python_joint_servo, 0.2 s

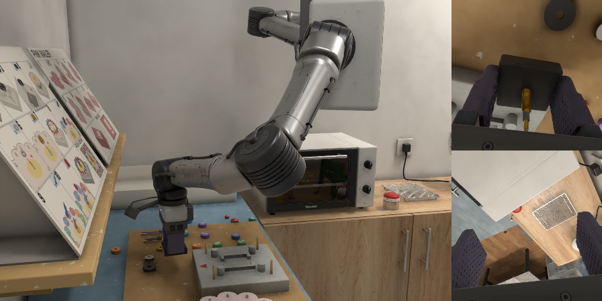R joints 108 31 72 121 72 89 26, 48 -622 488, 0 0 -100, 0 -100 0, 94. L joints 14 59 -43 108 52 -78 70, 378 371 90, 1 1 -100, 53 -85 0, 55. Torso joints 492. Base. Camera -22 1325 542, 26 -94 -21, -96 -27 -1
right.servo_j([1.889, 0.541, 1.252, 2.104, 1.262, 1.560, 0.455])
right.gripper.move(0.094)
left.servo_j([0.246, 1.027, -0.749, 1.889, 0.901, -1.358, 1.224])
left.gripper.move(0.055)
torso.move(0.492)
base.move(0.000, 0.000, 0.000)

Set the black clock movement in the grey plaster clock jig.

left.servo_j([0.141, 1.126, -0.743, 2.057, 0.885, -1.330, 1.290])
left.gripper.move(0.045)
